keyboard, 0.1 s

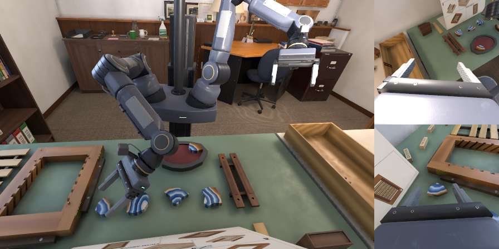R -205 467 277, -70 56 -44, -53 0 85, 81. L 382 228 595, -22 66 -72, -89 18 43, 110. Base. Camera 1308, 2 59 81, 100 -4 0

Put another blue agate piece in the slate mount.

R> a1 f4 s1
